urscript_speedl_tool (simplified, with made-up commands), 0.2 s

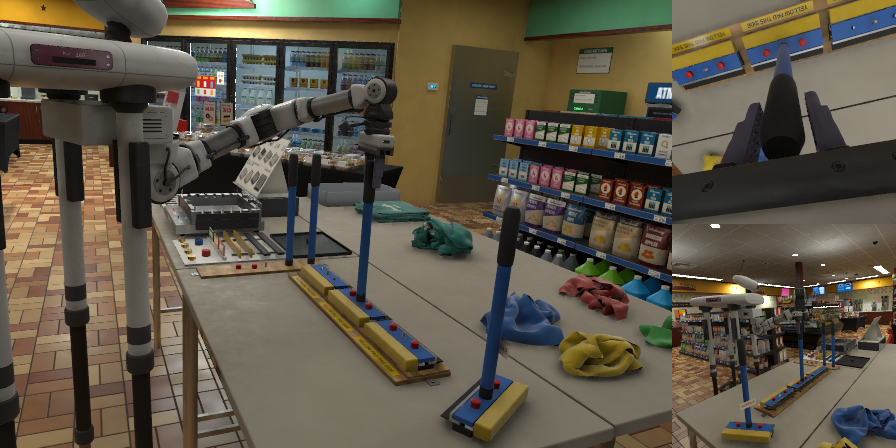R 106 212 1349, -1 100 -1, -37 0 93, 40. Base. Camera 583, 2 24 97, 100 -6 0

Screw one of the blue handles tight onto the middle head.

speedl(in_tool([-0.001, 0.000, -0.003, 0.01, -0.01, -2.18]), a=5)
rq_move(162)
set_base([0.000, 0.000, 0.00])
